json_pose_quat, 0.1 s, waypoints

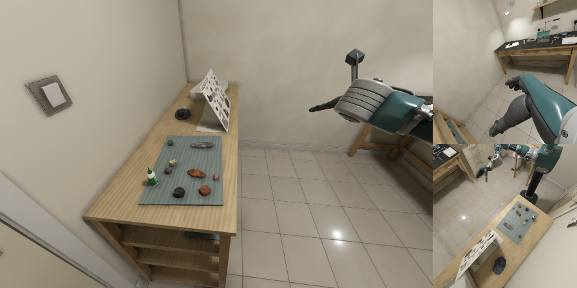R 547 -489 306, 82 -4 -58, -6 -100 0, 96, tips 15 -12 123, 21 106 124, 4 106 125, -13 107 122, -28 104 102. Base. Head -12 37. Camera 137 -23 542, 78 -16 -61, -20 -98 0
{"arm": {"position": [0.547, -0.489, 0.306], "rotation": [0.012, 0.888, -0.025, 0.459], "gripper": 0.096, "thumb": [0.015, -0.012, 0.123], "index": [0.021, 0.106, 0.124], "middle": [0.004, 0.106, 0.125], "ring": [-0.013, 0.107, 0.122], "little": [-0.028, 0.104, 0.102]}, "base": [0.000, 0.000, 0.000], "head": [-0.206, 0.654]}

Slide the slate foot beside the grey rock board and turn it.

{"arm": {"position": [0.547, -0.489, 0.305], "rotation": [0.010, 0.889, -0.018, 0.458]}, "base": [-0.002, -0.011, 0.028]}
